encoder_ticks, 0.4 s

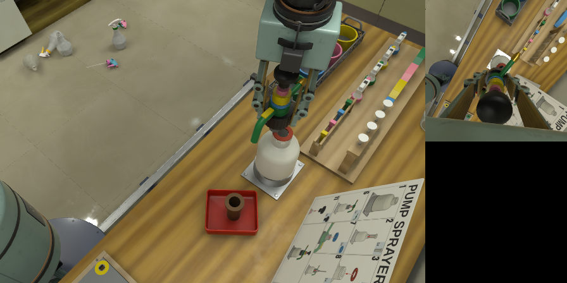R joints 40 28 96 0 56 -64, 610 -487 1034, -1 1 -100, 40 -92 -1, 57. Torso joints 24. Base. Camera 176 -671 1597, 42 36 -83, 62 -78 -2
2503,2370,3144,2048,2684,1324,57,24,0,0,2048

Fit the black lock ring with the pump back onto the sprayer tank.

2501,2394,3119,2051,2676,1334,45,24,0,0,2048
